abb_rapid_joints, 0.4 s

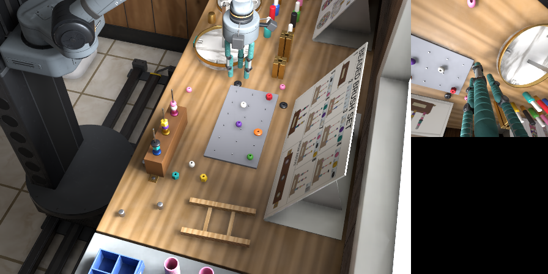R joints 27 -53 47 80 -17 62 123, 596 125 52, 0 0 -100, -92 39 0, 39. Torso joints 671. Base. Camera 838 -956 1122, -19 59 -78, 96 29 -2
MoveAbsJ [26.9,-53.3,47.0,79.9,-16.9,62.1,122.9], vmax, fine, tool0;
g_MoveTo 39.4;
Set_torso [671.0];
Set_base [0.0,0.0,0.0];

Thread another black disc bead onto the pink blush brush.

MoveAbsJ [27.1,-53.5,49.1,80.3,-16.0,59.2,128.8], vmax, fine, tool0;
Set_base [0.0,-0.1,0.0];
